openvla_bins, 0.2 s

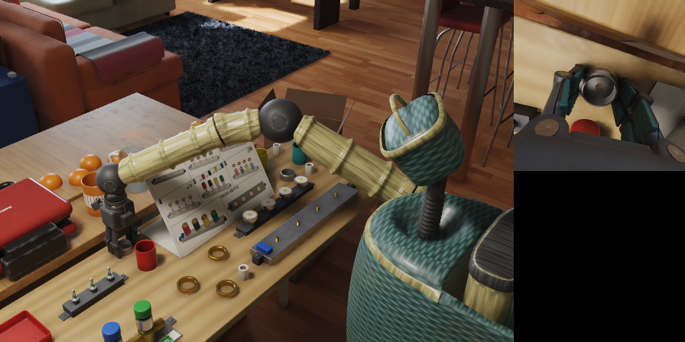R -388 215 1716, 1 84 54, 65 -42 64, 54. Base. Camera 1120, -1 -84 -54

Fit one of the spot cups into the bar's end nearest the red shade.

128 128 128 128 128 128 99 128 128 128
